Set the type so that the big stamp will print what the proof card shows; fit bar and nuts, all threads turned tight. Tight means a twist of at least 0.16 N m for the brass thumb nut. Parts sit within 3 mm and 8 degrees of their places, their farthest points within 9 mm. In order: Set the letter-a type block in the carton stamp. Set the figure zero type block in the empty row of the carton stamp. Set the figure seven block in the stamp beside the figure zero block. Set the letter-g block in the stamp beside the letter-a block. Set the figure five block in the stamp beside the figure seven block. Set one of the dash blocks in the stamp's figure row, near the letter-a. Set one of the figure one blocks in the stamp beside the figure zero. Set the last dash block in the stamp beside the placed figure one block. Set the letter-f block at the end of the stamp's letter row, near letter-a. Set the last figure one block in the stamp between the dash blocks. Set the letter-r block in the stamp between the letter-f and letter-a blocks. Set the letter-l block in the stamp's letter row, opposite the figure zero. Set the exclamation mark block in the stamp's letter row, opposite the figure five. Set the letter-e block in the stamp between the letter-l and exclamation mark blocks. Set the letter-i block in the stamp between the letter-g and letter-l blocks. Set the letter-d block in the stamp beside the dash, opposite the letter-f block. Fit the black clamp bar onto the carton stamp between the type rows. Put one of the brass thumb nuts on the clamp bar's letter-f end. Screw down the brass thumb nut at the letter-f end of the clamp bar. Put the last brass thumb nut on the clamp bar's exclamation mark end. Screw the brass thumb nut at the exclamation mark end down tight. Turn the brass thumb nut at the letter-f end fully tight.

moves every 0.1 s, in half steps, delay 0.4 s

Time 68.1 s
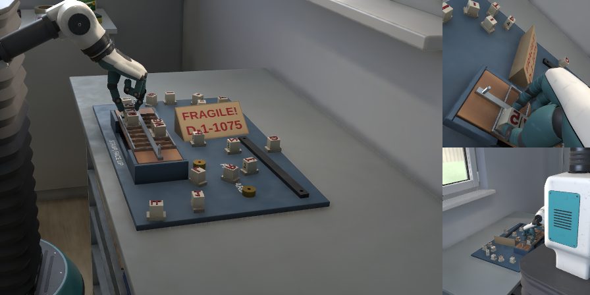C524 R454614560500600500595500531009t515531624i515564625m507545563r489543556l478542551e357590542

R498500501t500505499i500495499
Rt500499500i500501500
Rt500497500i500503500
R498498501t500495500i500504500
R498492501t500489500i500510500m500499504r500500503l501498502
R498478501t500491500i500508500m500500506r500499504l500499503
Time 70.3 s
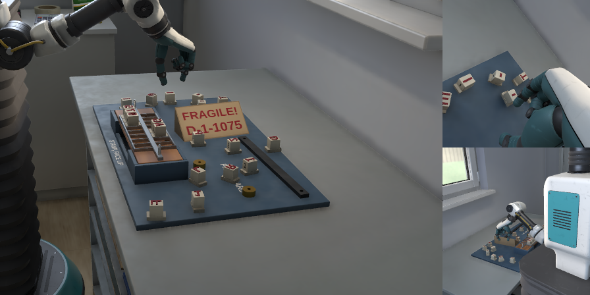C524 R479606598499600500572501570025t515519624i515575625m506544574r490541566l478539560e390584581

R520538538502488499500
R508542517
R501534504
R498520501
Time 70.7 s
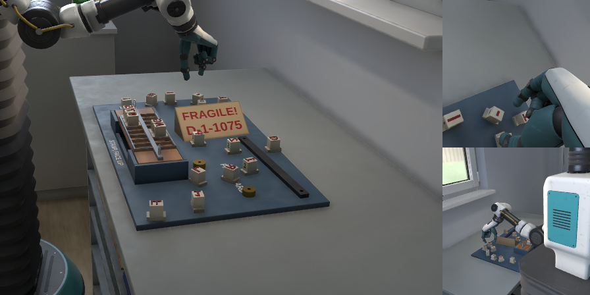C524 R490609615500600499557501582025t515519624i515575625m506544574r490541566l478539560e401574590

hold
hold
hold
hold
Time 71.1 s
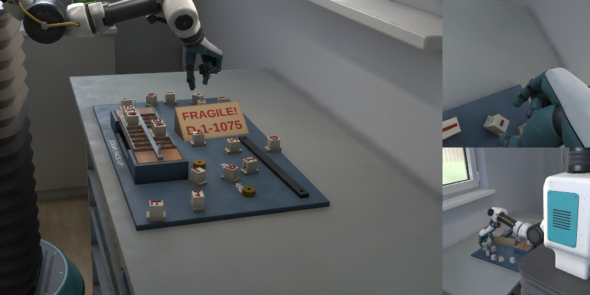C524 R491617616500600500556500583025t515519624i515575625m506544574r490541566l478539560e401573590

hold
R496496501
hold
R496496501
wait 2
R498512501t500505500i500495500
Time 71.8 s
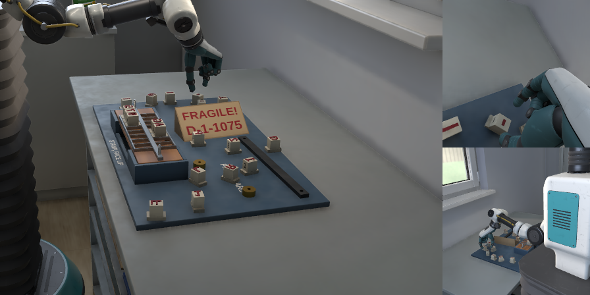C524 R491617616500600500556500583025t515519624i515575625m506544574r490541566l478539560e401573590

R498526501500498500500
R498536501t500505500i500495500
R498530501t500504500i500495500
R498518501t500504500i500495500
Rt500504500i500495500
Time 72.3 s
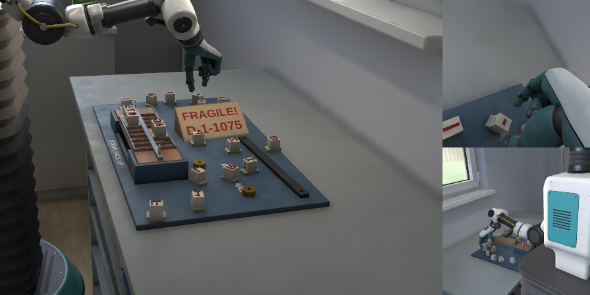C524 R491617616500600500556500583024t515520624i515574625m506544574r490541566l478539560e401573590

Rt500505500i500495500
Rt500505500i500495500
Rt500504500i500494500
Rt500501500i500498500
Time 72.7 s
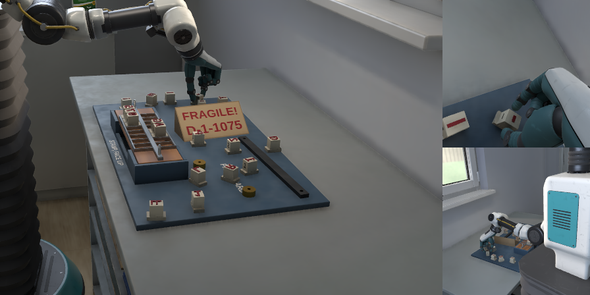C524 R491624616500600500555500584014t515526625i515567626m506544574r490541566l478539560e401573590

Rt501506498i501494498r500500499l501500499
Rt501511496i502489496m500500497r500500497l501500497
Rt501515495i502486495
Rm500500497r500500497l501501497
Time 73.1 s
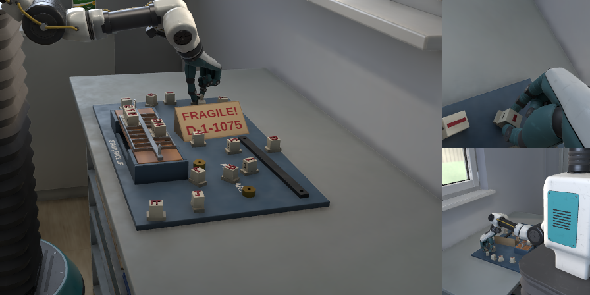C524 R491624616500600500555500584008t515530625i515562626m506544574r490541566l478539560e401573590

Rm500500497r500500497l501501497
Rm500500497
Rm500500497r500500497l500500498
R498488501
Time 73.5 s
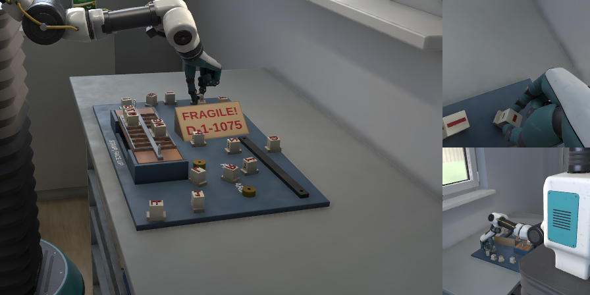C524 R491624616500600500555500584006t515532624i515561625m506544572r490540564l479539557e401573590

R498470501m500500497r500501497l500500498
R497442500
R497418500
R494408492499508498500m500500497r500501498l500501499
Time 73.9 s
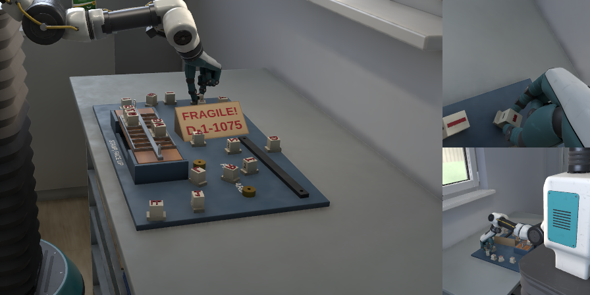C524 R491624616500600500555500584006t515532624i515561625m506544568r490540560l479540554e401573590

R490416475500520500500
R482438451500538500500
R477458426500554500500m500501499r500501499l500501499
R472478410500564500500
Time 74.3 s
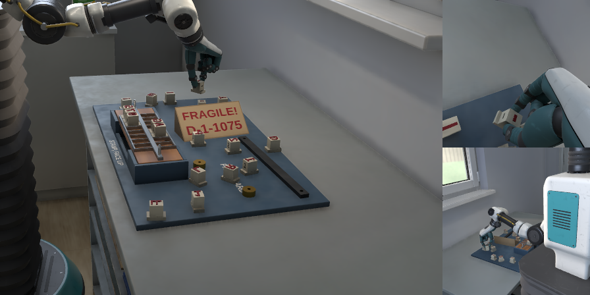C524 R491612616500600500555500583006t515532624i515561625m506544566r490541558l479540552e401573590

R472488403500568500500
R472496403498570501500
R473498404498570501500
R473498404500572500500
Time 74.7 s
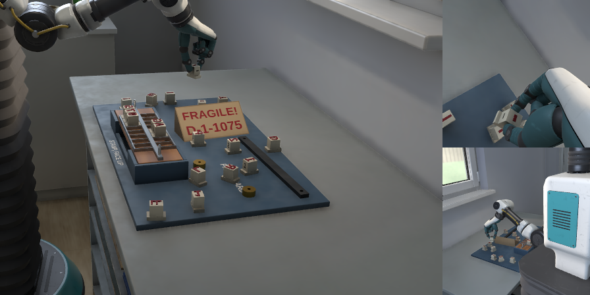C524 R487601603501600500580499560006t515532624i515561625m507545563r490543556l478541551e394580587

R473496404500570500500
R473496404500570500500
R473498404498570501500
R473498404498570501500
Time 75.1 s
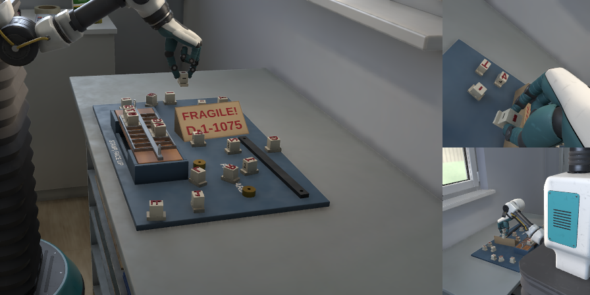C524 R482601585500600500598500522006t515532624i515561625m507545563r490543556l478542551e388585582

R473496404498570501500
R473498404500570500500
R471498405500570500500
R472498403500570500500
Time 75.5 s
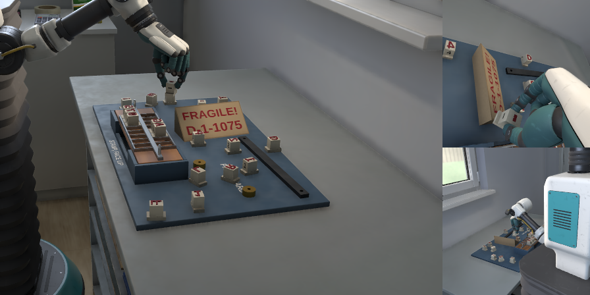C524 R477601566500600500597500474006t515532624i515561625m507545563r490543556l478542551e382588575

R473496404498570501500
R475500410498566501500
R477508422498560501500
R483520442500544500500
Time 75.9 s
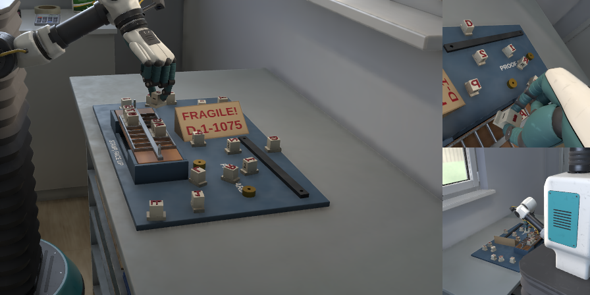C524 R470601545501600500570500428006t515532624i515561625m507545563r490543556l478542551e381589563

R490532467500526500500
R494536487
R496534498
R497524502
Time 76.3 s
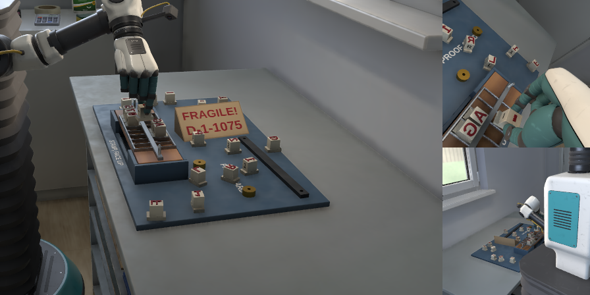C524 R466603530500600500538500408006t515532624i515561625m507545563r490543556l478542551e382587556

R498512504
R500500503499500498500
hold
R498496501
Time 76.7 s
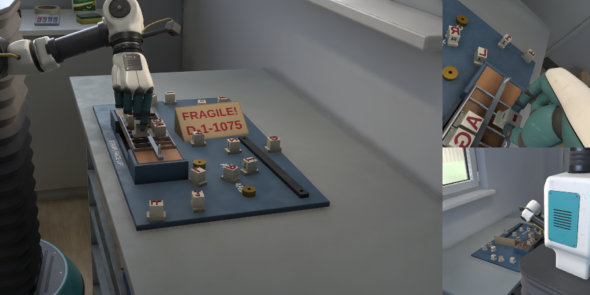C524 R465610526500600500531500405006t515532624i515561625m507545563r490543556l478542551e381587553

hold
R497498500500502500500
R499500498
R499504498
R498508501
R497510502
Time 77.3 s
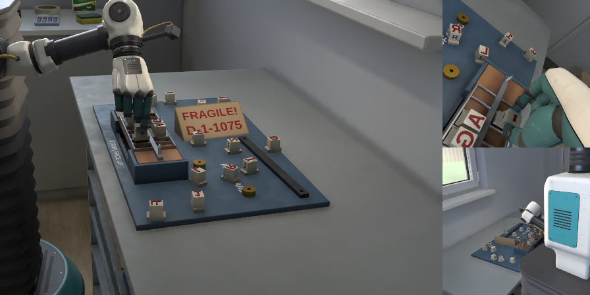C524 R465611527501600500531499405006t515532624i515561625m507545563r490543556l478542551e380587554

R498510504
R498508501
hold
hold
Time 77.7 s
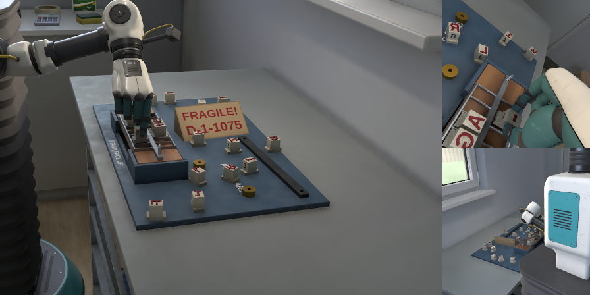C524 R465612526500600500531500405006t515532624i515561625m507545563r490543556l478542551e380587554

Rt502511497i502489497
R497498502t501504499i501496499
Rt500499500i500501500
Rt499497500i499503500
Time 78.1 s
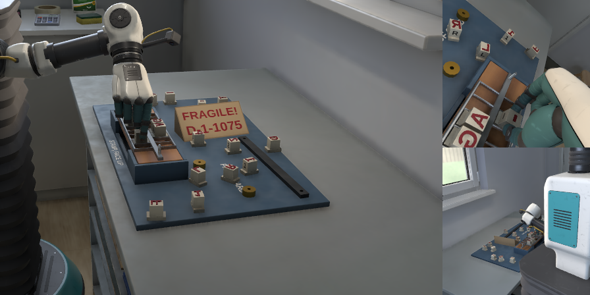C524 R465614526501600500531499405006t515532624i515561625m507545563r490543556l478542551e379588554

Rt499495500i499505500
R500494503t500486500i500515500m500501503r500499504l500499501
R500482503t500489500i500513500m500499507l501498505
R500470503i500508500m500500506r500497504l500499504
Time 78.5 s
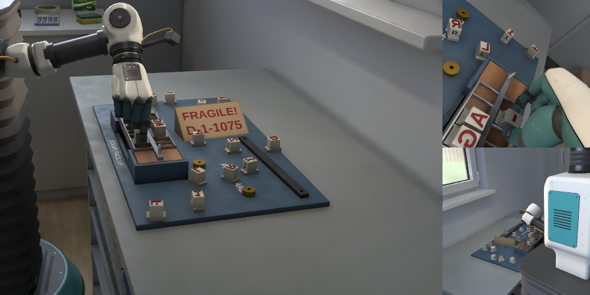C524 R465614526500600500531499405009t515530624i515563625m507545563r490543556l478542551e379588554

R498456501m500500506r500499505l500499503
R498448501m500499505r500499505l500500502
R498454501501500502500r500501503
R498466501r500500502l501500502
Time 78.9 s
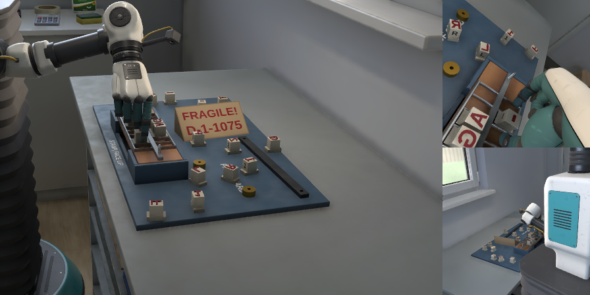C524 R465612526500600500531499405028t515518624i515576626m507545569r490541560l478540555e380587554

R498480501m500500501
Rl500500502
Rr500500501l500500502
R498496501
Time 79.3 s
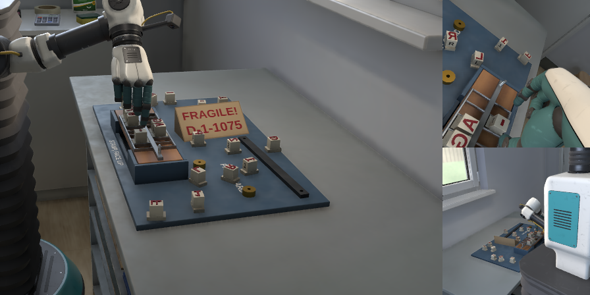C524 R465605526500600500530500405028t515517624i515576626m507544573r490541565l478540556e382586553

hold
B500497502
B501490506
B502479512
B503468519
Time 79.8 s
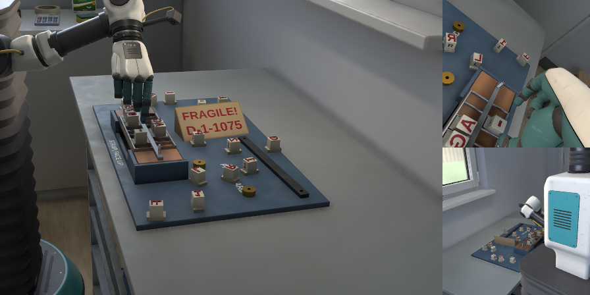C524 R465603526500600500531500405028t515517624i515576626m507544574r490540566l479539559e383586553

B504458524
B505453527
B505451529
B505451530
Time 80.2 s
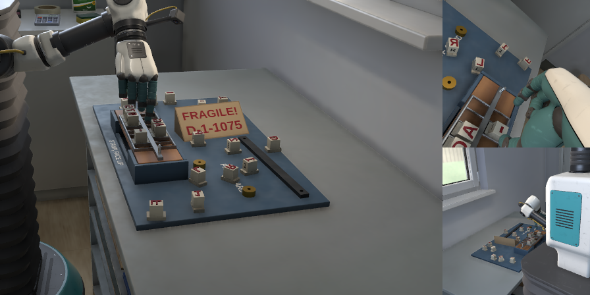C524 R470602524500600500534500406028t515517624i515576626m507544574r490540566l479540559e387586546

B505455527
B504461523
B503470518
B502480512
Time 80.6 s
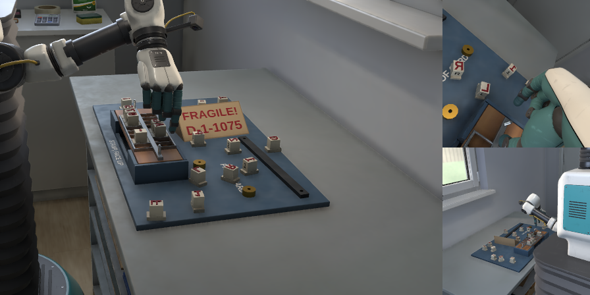C524 R483603514500600500541501409028t515517624i515576626m507544574r490540566l479540559e398586531

B501490506
hold
hold
hold
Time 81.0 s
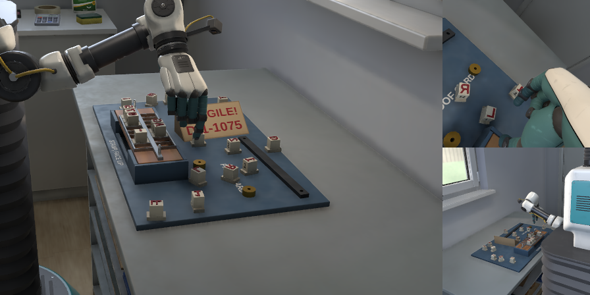C524 R492603509500600500546501411028t515517624i515576626m507544574r490540566l479540559e407586523

hold
hold
hold
hold
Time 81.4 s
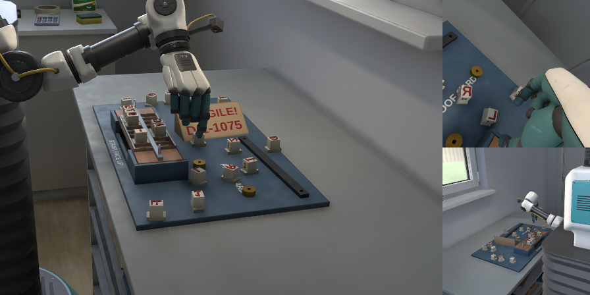C524 R492603511500600500547500412028t515517624i515576626m507544574r490540566l479540559e407586522

hold
R500498487500504500500
R504500463500510500500
R509502434500516500500
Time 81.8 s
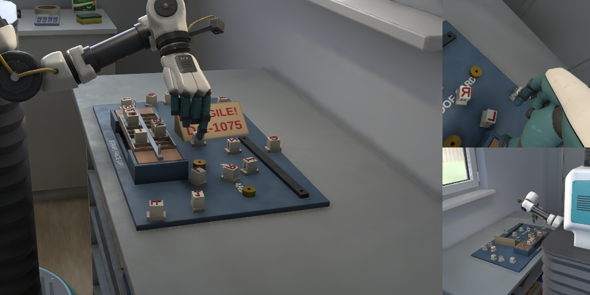C524 R492603509500600500547500412028t515517624i515576626m507544574r490540566l479540559e407586521

R513506413499522498500
R514512402499524498500
R514520402499526498500
R512530424500520500500
